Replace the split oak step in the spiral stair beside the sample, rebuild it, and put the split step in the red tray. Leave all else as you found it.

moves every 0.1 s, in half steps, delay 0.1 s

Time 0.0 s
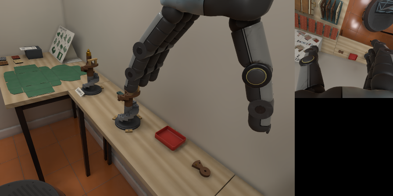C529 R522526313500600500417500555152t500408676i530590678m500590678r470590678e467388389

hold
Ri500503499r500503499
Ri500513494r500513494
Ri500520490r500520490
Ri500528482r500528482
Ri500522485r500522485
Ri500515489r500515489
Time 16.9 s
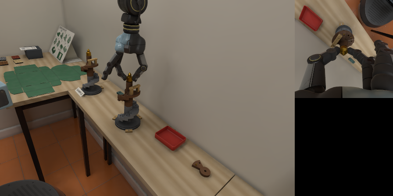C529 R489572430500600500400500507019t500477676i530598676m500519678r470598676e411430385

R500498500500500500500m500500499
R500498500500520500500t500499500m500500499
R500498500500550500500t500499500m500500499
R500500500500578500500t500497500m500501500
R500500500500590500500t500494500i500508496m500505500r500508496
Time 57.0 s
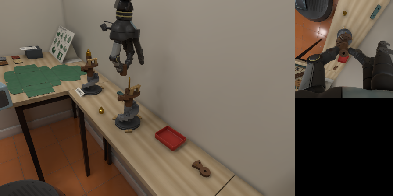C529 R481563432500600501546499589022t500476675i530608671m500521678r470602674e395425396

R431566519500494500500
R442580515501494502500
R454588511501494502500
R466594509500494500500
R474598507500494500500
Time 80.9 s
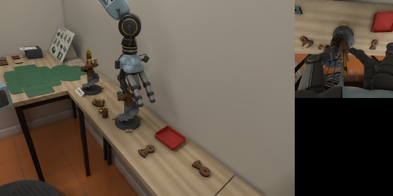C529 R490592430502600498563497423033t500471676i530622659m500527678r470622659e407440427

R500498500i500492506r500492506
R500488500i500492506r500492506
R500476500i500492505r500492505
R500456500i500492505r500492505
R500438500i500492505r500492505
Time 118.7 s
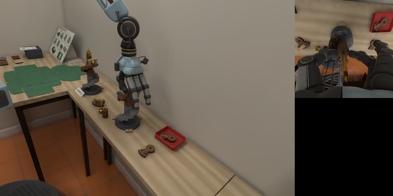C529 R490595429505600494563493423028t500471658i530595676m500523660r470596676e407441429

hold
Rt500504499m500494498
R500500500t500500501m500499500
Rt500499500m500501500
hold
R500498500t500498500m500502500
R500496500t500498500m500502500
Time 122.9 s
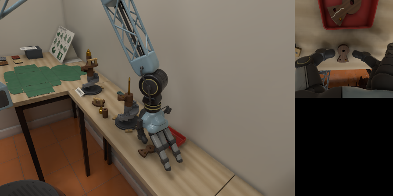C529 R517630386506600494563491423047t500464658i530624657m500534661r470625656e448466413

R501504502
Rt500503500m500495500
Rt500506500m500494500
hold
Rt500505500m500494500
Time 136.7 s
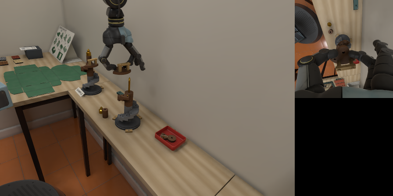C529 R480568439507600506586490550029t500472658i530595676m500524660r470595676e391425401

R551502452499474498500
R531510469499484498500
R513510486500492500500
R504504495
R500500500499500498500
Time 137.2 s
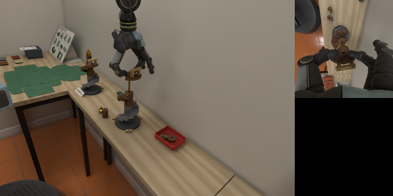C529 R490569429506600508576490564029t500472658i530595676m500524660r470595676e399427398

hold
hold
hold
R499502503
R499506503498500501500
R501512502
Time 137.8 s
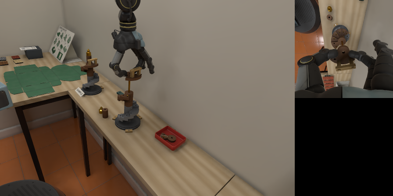C529 R490570430507599507576490564029t500472658i530595676m500524660r470595676e399427398

R500516500
R500520500
R500526500
R500538500
R498550501
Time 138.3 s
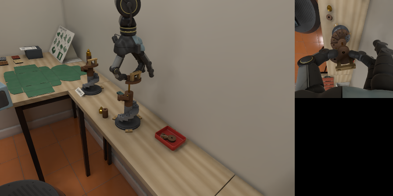C529 R490574430506600507576491565029t500472658i530595676m500524660r470595676e402429400

R498556501
R500554500
R500538500
R500520500
R500510500
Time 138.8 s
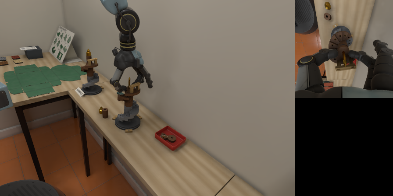C529 R490588430506600506576491565029t500472658i530595676m500523660r470595677e410433403

R500508500
R500506500
hold
hold
R500500500501500502500t500505498m500491496
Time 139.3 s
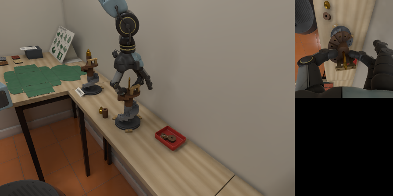C529 R490589430506600507576491564029t500472658i530595676m500524660r470595677e411434403

Rt500500501m500499500
Rt500499500m500501500
hold
R500498500t500498500m500502500
R500496500t500498500m500502500
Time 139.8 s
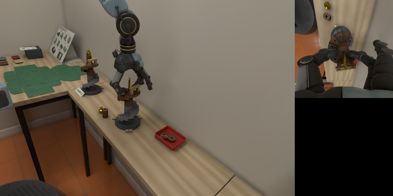C529 R490589430506600507576491564030t500471658i530595676m500524660r470595677e411434403

R500488500t500494500i500502499m500506500r500502499
R500478500t500492501i500515492m500509500r500516492
R500460500i500517491r500520488
R498446501t500502500i500517490m500500499r500521486
R500438500t500503500i500515489m500498500r500515489
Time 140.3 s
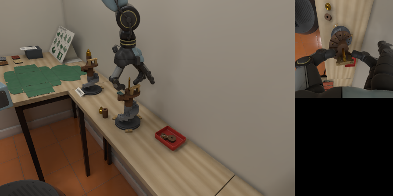C529 R490583430506600507576491564046t500464659i530608669m500533660r470610669e408432402

R497442499i500513490r500511491
R485454501498496501500t500501500i500510492r500506495
R465470508498490501500r500502498
R442490515498484501500r500505496
R425508521496482502500i500501499
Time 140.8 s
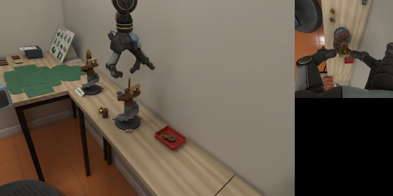C529 R485571431505600507573491568040t500467658i530623658m500530660r470621661e398427398

R422532520496482505500i500501499
R430552518497480504500r500501499
R444572515497478504500
R457584512496478502500
R467592511496478502500
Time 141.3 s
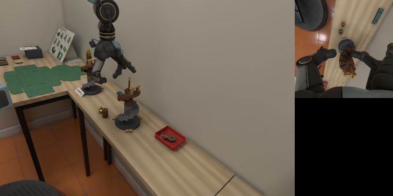C529 R467583436502600505559495581040t500467658i530624657m500530660r470625657e395426399

R474598507496478502500
R482600505496478502500
R489598504498478501500
R495590503498480501500
R497576499498484501500
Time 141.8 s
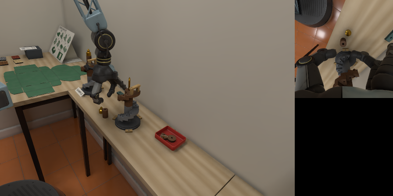C529 R461610438499600501541499591040t500467658i530625657m500530660r470625657e412436410

R498548501
R498522501501498497500
R500506500
R500502500
hold
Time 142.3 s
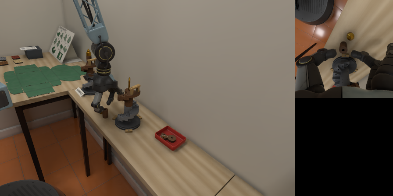C529 R461619438500600500535500594040t500467658i530625657m500530660r470625657e421443415

hold
R498512501
R500524500498498501500
R500532500
R500530500500500500500t500502500m500498500
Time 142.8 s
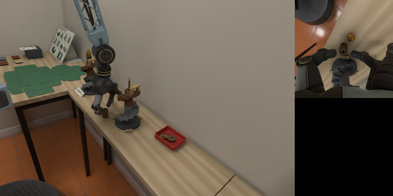C529 R461623438499600500535500594040t500467658i530625657m500530660r470625657e422445416

R499522498t500506500m500495500
R499512498m500495500
R500504500m500495500
Rt500503500m500495500
Rt500503500m500495500
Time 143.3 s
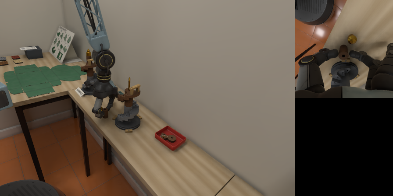C529 R461627437500600500535500594029t500472658i530625657m500525660r470625657e426448418

Rm500495500
Rt500504499m500495499
Rt500500499i500500501m500498499r500499501
Rt500502498i500496504m500495497r500496503
Rt500504497i500493506m500492495r500493506
Ri500490508m500492496r500493506
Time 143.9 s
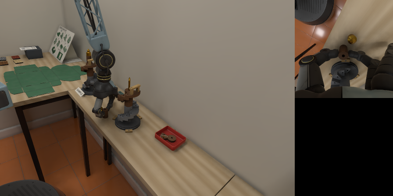C529 R461627437500600500535500594024t500474658i530625657m500521660r470624658e426448418

Rt500505498i500491507m500491497r500492506
R500498500i500494504r500492506
R500486500i500497502r500492506
R500468500r500492505
R498444501i500502499r500492505
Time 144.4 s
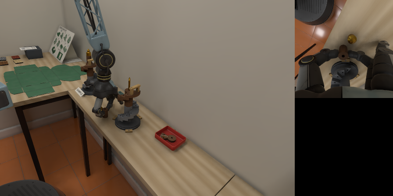C529 R461626437500600500535500594022t500474658i530606671m500520660r470612667e425448418

R497424499r500493505
R502412499500502500500r500492504
R504406498498504501500r500495503
R507402496498506501500r500500499
R513400495498508501500r500498501
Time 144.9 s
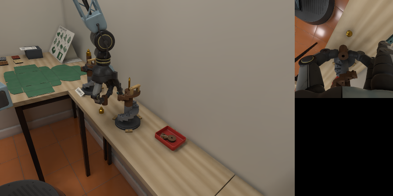C529 R461606437500600500536500593022t500474658i530608670m500520660r470600674e410435410

R519402494499508503500
R527404495499506503500
R538408491498506501500
R548412488498506501500
R560424485498506501500
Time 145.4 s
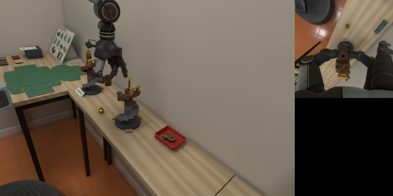C529 R467579436500600500542500591022t500474658i530608670m500520660r470598675e395426400

R572436481498506501500
R578454480499506503500
R576472481499506503500
R557496487498504501500
R532510492
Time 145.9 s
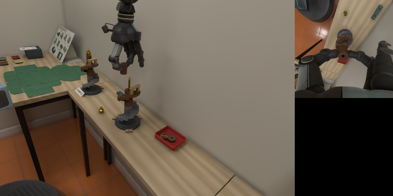C529 R485564431498600499546501589022t500474658i530608670m500520660r470598675e398427397

R512510498499502498500
hold
hold
hold
R500504500504500498500
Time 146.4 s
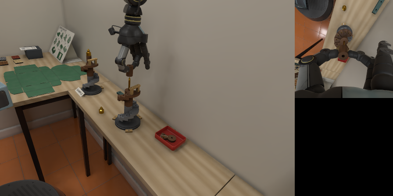C529 R490565430498600499548502588022t500474658i530608670m500520660r470598675e402428399

R500508500505500497500
R499512498
R500516500
R500520500
R500524500
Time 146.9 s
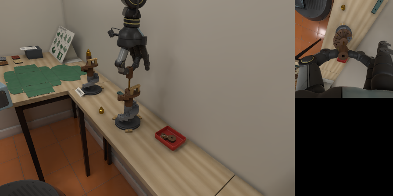C529 R490568430500600501548499588022t500474658i530608670m500520660r470598675e402428398

R500532500
R500540500
R500544500
R500542500
R500532500
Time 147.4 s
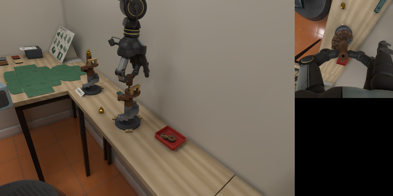C529 R490577430499600501548500588022t500474658i530608670m500520660r470598675e407431401

R500518500
R500510500
R500508500
R500506500
hold
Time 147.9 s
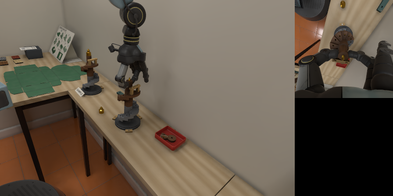C529 R490583430500600501548499588022t500474658i530608670m500520660r470598675e410433402

hold
R500500500t500502499m500495498
Rt500500499m500499500
Rt500499500m500501500
R500498500
Rt500499500m500501500
R500496500t500499500m500501500
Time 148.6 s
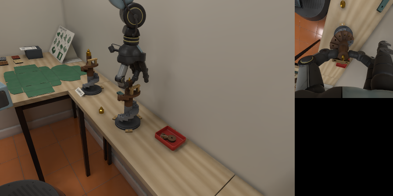C529 R490583430500600501548499588025t500473658i530608670m500521660r470598675e410433402

R500488500t500494500i500501499m500505499r500502499
R500476500t500491500i500508494m500511499r500514492
R500458500t500493500i500512490m500508500r500516490
R498448501500498500500t500501500i500511492m500501500r500514491
R482458505500494500500t500502500i500510492m500499500r500511492
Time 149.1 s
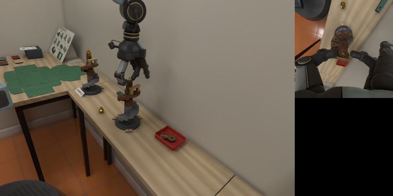C529 R490578430500600501548499588040t500466658i530614666m500530660r470609670e407431401

R462478514500488500500t500503500r500511491
R437502527502480499500i500504497
R419520535502476499500r500505495
R413538536502472499500r500505496
R416550534502472499500i500502498
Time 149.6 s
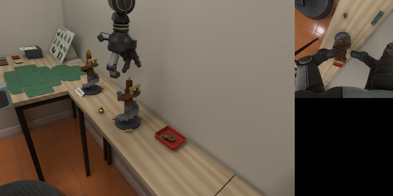C529 R477574435501600502535498593036t500469657i530623658m500529660r470620661e398427398

R426566531503472501500i500502498
R435578527503472501500
R448588522503472501500
R461594517504472500500i500503497
R473600513504472500500
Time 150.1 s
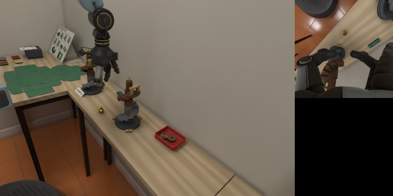C529 R460590443500600503512497599036t500469658i530623659m500529660r470623659e401429403

R481602508503472501500
R489594506502474499500
R495580503504478498500
R498550501
R499524498502496499500
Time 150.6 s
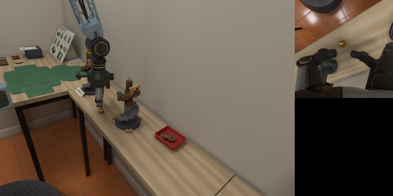C529 R454618446499600505485494599036t500469658i530622659m500529660r470623659e420442412

R500508500
hold
hold
hold
R500522500501502502500
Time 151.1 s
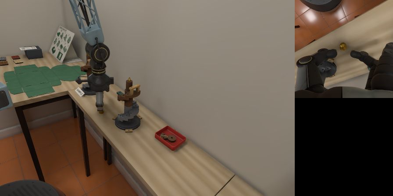C529 R454621446500600506483494598036t500469658i530622659m500529660r470623659e423444413

R501544502
R502548504
R501536502t500502500i500502498m500499500
R500522500t500505500m500495500
R500512500
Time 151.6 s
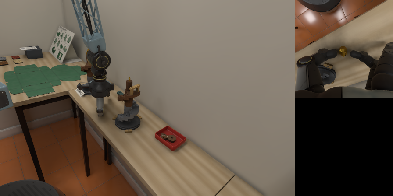C529 R454630446499600506484493598036t500469658i530622659m500529660r470623659e430450416

Rt500504500m500495500
Rt500503500m500495500
Rm500495500
Rt500503500m500495500
Rt500503500m500501500
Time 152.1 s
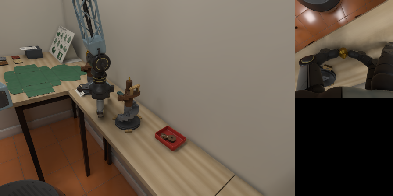C529 R454632446499600507484493598025t500474658i530621660m500522660r470623659e431451417

Rt500500499m500498499r500501499
Rt500502498i500500499m500495497r500498501
Rt500503498i500495504m500491496r500494505
Ri500492506m500493497r500492507
R500500500t500504498i500493505m500493497r500493505
Ri500496503r500494504
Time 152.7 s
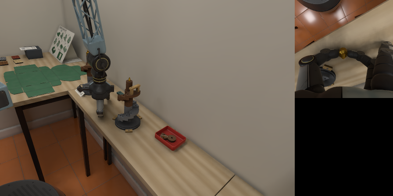C529 R454632446499600507484493598021t500475657i530612668m500519659r470614666e431451417

R500494500i500499500r500495503
R500484500t500505499i500501499m500493498r500493504
R499472498r500493504
R499458498500498500500i500503498r500493504
R502432499500488500500t500504498m500492497r500493504
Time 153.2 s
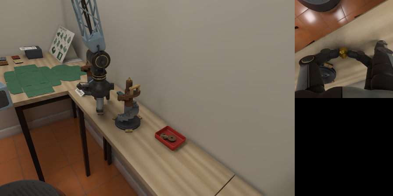C529 R454628446499600507484493598021t500476658i530604673m500520660r470605672e429449416

R504408498498476501500
R505396497497470499500
R507394496497470499500
R513396495498470501500
R519396492498468501500
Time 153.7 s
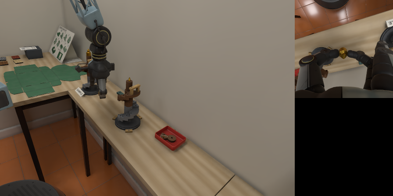C529 R455602445498600505462495592021t500475658i530605672m500519660r470599675e413435403

R526398488498468501500
R533402485498470501500
R546412480498470501500
R557424476498472501500
R571446471498472501500
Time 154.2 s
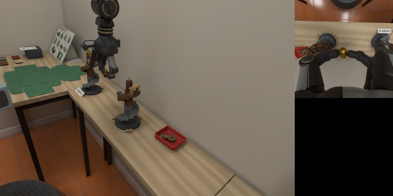C529 R464577441497600504437495577021t500475658i530605672m500519660r470599675e399426390

R581464465498472501500
R588478461498472501500
R586488462500472500500
R566498471500478500500
R543506479499486498500
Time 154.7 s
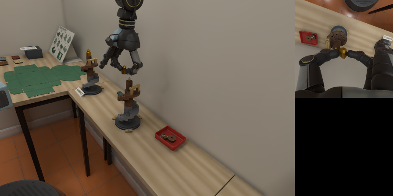C529 R485569432496600503419495558021t500475658i530605672m500519660r470599675e406428385

R520506491
hold
hold
hold
R497504499503500501500t500505498i500503498m500491496r500499500
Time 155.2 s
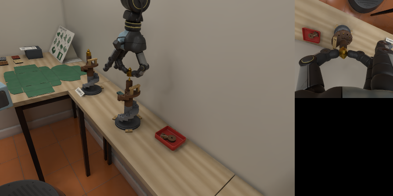C529 R489570430496600502416496555021t500475658i530605672m500519660r470599675e410430384

R497508499
R499510498r500498500
R500512500r500497501
R500514500495500496500
R500514500493500492500
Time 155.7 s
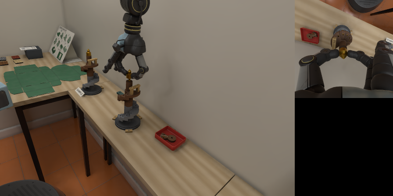C529 R489573430496600503416495555020t500475658i530605672m500519660r470596676e411431383

R498510501494500494500
R500506500498502496500
R502504499499514498500
R499500498500532500500
R499500498500556500500
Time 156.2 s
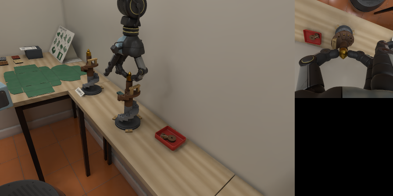C529 R489575430500600500421500561020t500475658i530605672m500519660r470595676e411431386

R499500498500578500500
R499500498500590500500
R499500498502592499500
R499500498502590499500
R499500498500590500500
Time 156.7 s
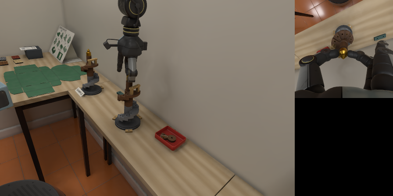C529 R489575430500600500483500599020t500475658i530605672m500519660r470595676e409430391

R499500498500592500500
R498500496500592500500
R498500496500590500500
R499500498500590500500
R498500496500592500500
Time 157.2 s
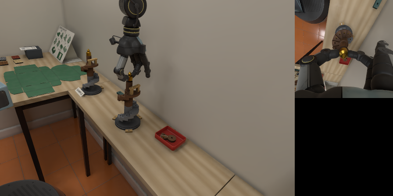C529 R490575430500600500562500578020t500476658i530605672m500519660r470595676e407430397

R496500497500592500500
R496500497500590500500
R496500497500590500500
R496500497500590500500
R496500497500590500500
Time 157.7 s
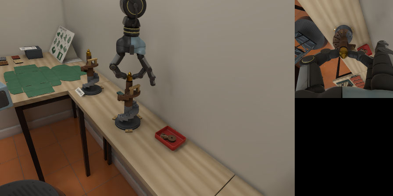C529 R490575430500600500600500505020t500476658i530605672m500520660r470595676e404431404

R496500497500592500500
R497500499500594500500
R497500499500594500500
R497500499500594500500
R497500499500594500500
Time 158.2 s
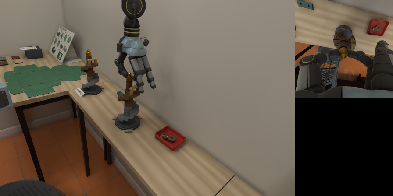C529 R490575429500600500568500427020t500476658i530605672m500519660r470595676e402432411

R497500499500594500500e486506537
R497500499500594500500
R496500500500594500500
R497500499500594500500
R498500501500592500500
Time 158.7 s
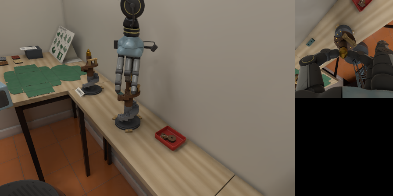C529 R490575429500600500486500401020t500475658i530605672m500519660r470595676e399433420

R498500501499580498500
R498502501500566500500t500504498i500502499m500493497
R498502501500544500500t500502499i500501500m500498499
R498500501500520500500t500499500m500501500
R498500501500498500500
